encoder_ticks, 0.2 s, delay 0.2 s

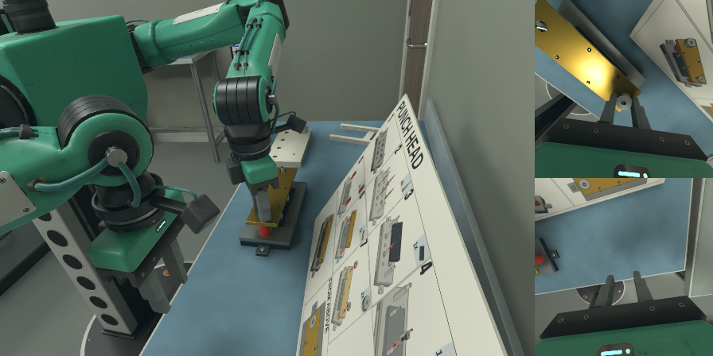R joints 93 71 -87 120 93 -95 -131, 477 -362 132, -1 -1 -100, -1 -100 1, 35. L joints 99 0 -102 86 100 -78 118, 527 -134 81, 0 0 -100, 56 -83 0, 26. Torso joints 605. Base. Camera 708 -582 454, -29 79 -54, 96 26 -13
3103,2861,1061,3415,3111,967,563,35,3174,2044,882,3024,3185,1159,3391,26,605,0,0,2048

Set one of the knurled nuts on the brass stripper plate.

3102,2861,1061,3415,3111,967,563,34,3151,2047,907,3023,3161,1135,2764,17,605,0,0,2048
